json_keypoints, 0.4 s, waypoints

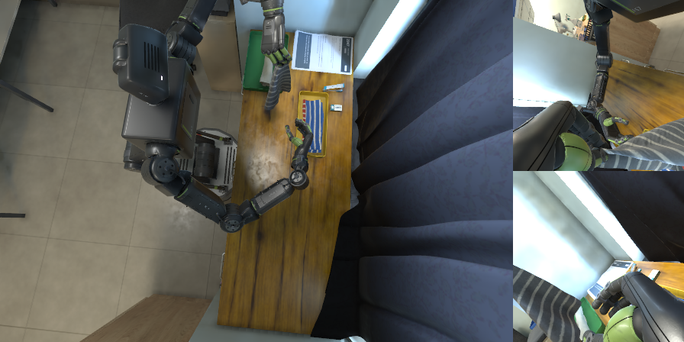R 479 24 974, -58 80 -16, 81 59 0, 30, tips 15 24 125, 21 69 126, 4 69 125, -12 70 122, -28 73 110. L 404 167 1166, 49 -16 -86, 30 95 0, 0, tips 13 -39 125, 19 -49 125, 5 -49 125, -13 -47 122, -28 -49 109. Base. Camera 367 -360 1922, -2 20 -98, 100 8 0
{"right": {"points": [549.1, -71.9, 993.3, 458.9, 8.8, 973.8, 499.3, 38.3, 973.6], "thumb": [15.2, 24.3, 124.6], "index": [20.6, 69.4, 125.5], "middle": [3.9, 69.3, 125.1], "ring": [-12.2, 70.0, 121.7], "little": [-27.5, 72.6, 109.6]}, "left": {"points": [345.2, 186.1, 1269.3, 406.6, 176.8, 1166.1, 400.5, 157.8, 1166.2], "thumb": [12.6, -38.9, 125.3], "index": [18.9, -48.6, 124.9], "middle": [4.7, -49.0, 124.8], "ring": [-13.0, -46.6, 122.0], "little": [-28.0, -49.0, 109.3]}, "base": [0.0, 0.0, 0.000]}

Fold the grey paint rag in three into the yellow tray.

{"right": {"points": [559.2, -53.9, 993.1, 464.7, 22.2, 975.8, 503.3, 53.8, 975.5], "thumb": [15.1, 24.6, 124.5], "index": [20.6, 69.3, 125.6], "middle": [3.8, 70.2, 125.2], "ring": [-12.2, 70.9, 121.8], "little": [-27.4, 73.2, 109.6]}, "left": {"points": [347.2, 191.9, 1269.7, 403.6, 167.3, 1166.2, 392.7, 150.5, 1166.2], "thumb": [17.7, -64.6, 114.7], "index": [19.4, -36.7, 120.1], "middle": [4.9, -43.0, 122.0], "ring": [-13.0, -47.3, 122.0]}, "base": [0.1, 0.2, 0.000]}
